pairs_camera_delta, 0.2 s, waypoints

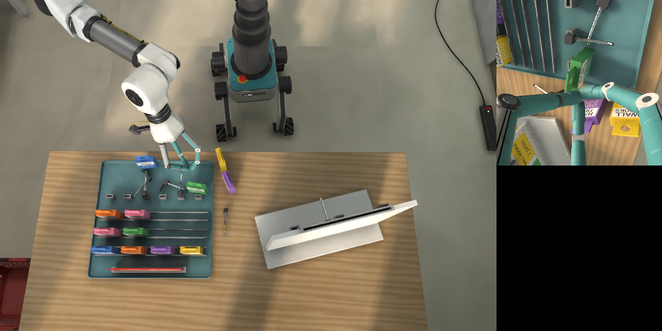R -169 4 1043, 21 61 76, 49 -74 45, 0, tips 0 -2 198, 8 2 200, -7 3 200. Base. Camera 1139, 0 -30 -95

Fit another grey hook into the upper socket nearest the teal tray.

position x=-43 y=+14 z=+5 rotation rx=-4.2 ry=-8.4 rz=-4.1 grip=+20 thumb thumb_x=+0 thumb_y=-15 thumb_z=+2 index index_x=+8 index_y=+7 index_z=+0 middle middle_x=-8 middle_y=+6 middle_z=-1 | base forward=+0 left=+0 turn_left=+0.0
